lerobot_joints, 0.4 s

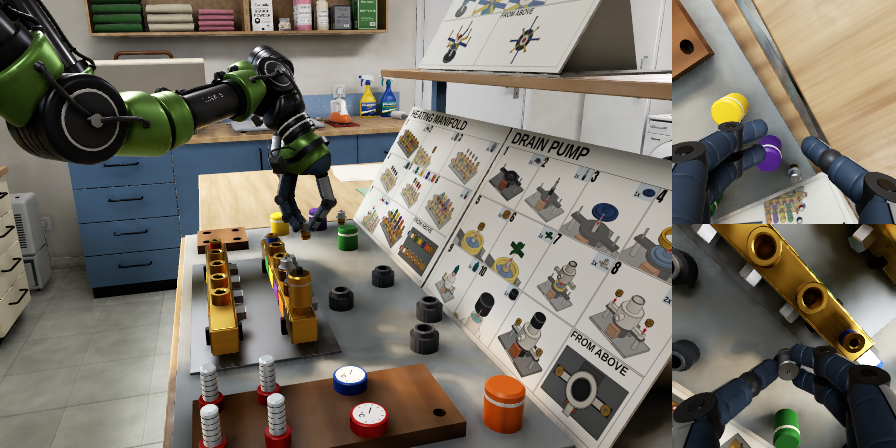R joints -41 32 68 -38 -92 -102, 566 114 108, -2 2 -100, -76 65 3, 8, tips 0 -12 145, 12 13 147, -12 13 147. L joints 17 19 92 -24 -79 -144, 590 423 136, -1 0 -100, 58 82 -1, 28, tips 0 23 145, 12 -22 146, -12 -22 146. Torso joints 735. Base. Camera 404 -755 377, 23 93 -30, 97 -25 -2
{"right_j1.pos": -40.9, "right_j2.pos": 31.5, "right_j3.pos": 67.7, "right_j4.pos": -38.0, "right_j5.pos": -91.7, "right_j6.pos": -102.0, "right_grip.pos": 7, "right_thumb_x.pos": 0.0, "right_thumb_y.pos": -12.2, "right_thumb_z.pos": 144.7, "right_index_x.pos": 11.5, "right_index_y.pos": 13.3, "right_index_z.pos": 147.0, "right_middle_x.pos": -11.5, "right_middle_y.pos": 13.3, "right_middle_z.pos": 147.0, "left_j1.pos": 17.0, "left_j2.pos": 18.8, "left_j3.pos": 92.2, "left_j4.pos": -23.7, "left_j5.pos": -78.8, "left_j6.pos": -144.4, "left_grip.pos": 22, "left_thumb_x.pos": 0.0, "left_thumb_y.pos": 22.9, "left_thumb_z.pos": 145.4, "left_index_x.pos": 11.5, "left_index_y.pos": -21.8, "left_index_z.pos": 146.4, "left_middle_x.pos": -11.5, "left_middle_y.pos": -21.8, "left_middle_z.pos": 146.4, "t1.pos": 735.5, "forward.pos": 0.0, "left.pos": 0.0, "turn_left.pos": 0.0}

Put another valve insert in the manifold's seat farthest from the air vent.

{"right_j1.pos": -41.5, "right_j2.pos": 22.2, "right_j3.pos": 86.6, "right_j4.pos": -33.3, "right_j5.pos": -94.2, "right_j6.pos": -116.3, "right_grip.pos": 0, "right_thumb_x.pos": 0.0, "right_thumb_y.pos": -2.9, "right_thumb_z.pos": 141.0, "right_index_x.pos": 11.5, "right_index_y.pos": 3.7, "right_index_z.pos": 142.9, "right_middle_x.pos": -11.5, "right_middle_y.pos": 3.7, "right_middle_z.pos": 143.0, "left_j1.pos": 10.4, "left_j2.pos": 32.3, "left_j3.pos": 66.3, "left_j4.pos": -33.7, "left_j5.pos": -76.6, "left_j6.pos": -121.1, "left_grip.pos": 22, "left_thumb_x.pos": 0.0, "left_thumb_y.pos": 23.1, "left_thumb_z.pos": 145.4, "left_index_x.pos": 11.5, "left_index_y.pos": -22.2, "left_index_z.pos": 146.5, "left_middle_x.pos": -11.5, "left_middle_y.pos": -22.2, "left_middle_z.pos": 146.5, "t1.pos": 735.6, "forward.pos": 0.1, "left.pos": 0.0, "turn_left.pos": 0.0}
